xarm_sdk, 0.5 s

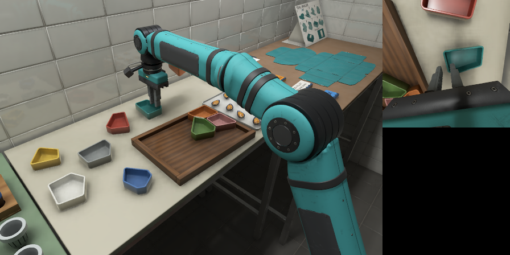R 907 25 65, 0 0 -100, 99 12 0, 20. Camera 146 433 539, 66 -50 -57, -60 -80 0
arm.set_servo_cartesian([907.0, 24.9, 65.5, 179.9, 0.2, 96.7])
arm.set_gripper_position(151)

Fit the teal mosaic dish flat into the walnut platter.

arm.set_servo_cartesian([907.2, 23.7, 53.6, 179.9, 0.2, 97.2])
